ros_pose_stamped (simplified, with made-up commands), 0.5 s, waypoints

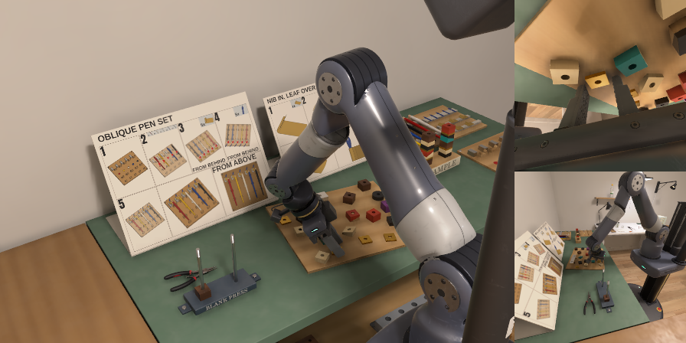R 435 -106 26, -35 -41 -84, 76 -65 0, 34. Base. Camera -283 668 876, 68 -52 -52, -63 -78 -4
pose: {position: {x: 0.4349, y: -0.1062, z: 0.0259}, orientation: {x: 0.871, y: 0.403, z: -0.254, w: 0.118}}
gripper: {position: 0.0344}
base: {forward: 0.0000, left: 0.0000, turn_left: 0.000}

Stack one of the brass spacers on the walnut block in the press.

pose: {position: {x: 0.4341, y: -0.1059, z: 0.0245}, orientation: {x: 0.872, y: 0.404, z: -0.250, w: 0.117}}
gripper: {position: 0.0004}
base: {forward: 0.0001, left: 0.0001, turn_left: 0.000}
